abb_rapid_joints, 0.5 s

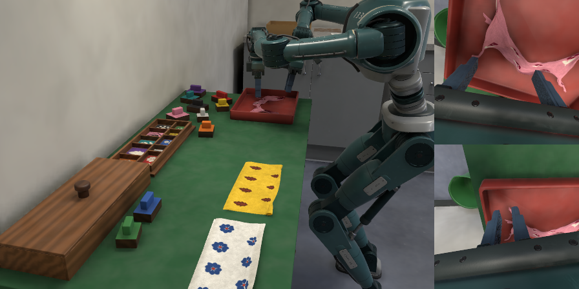R joints 96 42 -107 133 -106 75 -99, 340 -117 54, 17 5 -98, -23 97 1, 18. L joints 81 4 -86 79 82 -91 -97, 450 -54 54, -3 -1 -100, -15 99 0, 92. Torso joints 312. Base. Camera 218 1477 490, 23 -89 -40, -97 -25 0
T_ROB_R: MoveAbsJ [95.9,41.7,-107.1,133.5,-106.1,74.9,-99.2], vmax, fine, tool0;
T_ROB_R: g_MoveTo 18.4;
T_ROB_L: MoveAbsJ [80.7,4.1,-86.0,79.0,82.2,-91.4,-96.8], vmax, fine, tool0;
T_ROB_L: g_MoveTo 92.1;
Set_torso [311.7];
Set_base [0.0,0.0,0.0];

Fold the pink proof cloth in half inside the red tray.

T_ROB_R: MoveAbsJ [95.6,39.2,-104.2,129.1,-99.2,79.3,-82.2], vmax, fine, tool0;
T_ROB_R: g_MoveTo 25.4;
T_ROB_L: MoveAbsJ [81.4,14.6,-86.0,90.7,82.2,-91.5,-78.5], vmax, fine, tool0;
T_ROB_L: g_MoveTo 90.2;
Set_torso [309.8];
